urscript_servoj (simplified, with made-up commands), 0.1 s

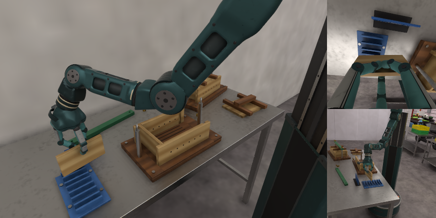R joints 13 28 73 23 -73 146, 566 -73 128, -10 3 -99, -93 -36 8, 5, tips 0 -6 149, 6 4 149, -16 10 153. Torso joints 798. Base. Camera 247 418 573, 7 -86 -51, -100 -8 -2
servoj([0.2352, 0.4905, 1.2678, 0.3967, -1.2755, 2.5446])
rq_move(247)
set_thumb([0.000, -0.006, 0.149])
set_index([0.006, 0.004, 0.149])
set_middle([-0.016, 0.010, 0.153])
set_torso([0.798])
set_base([0.000, 0.000, 0.0000])

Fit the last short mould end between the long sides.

servoj([0.3568, 0.5883, 1.1319, 0.5369, -1.5056, 2.2092])
rq_move(210)
set_thumb([0.000, 0.015, 0.134])
set_index([-0.022, -0.013, 0.123])
set_middle([0.021, -0.012, 0.122])
set_base([0.000, 0.000, -0.0002])
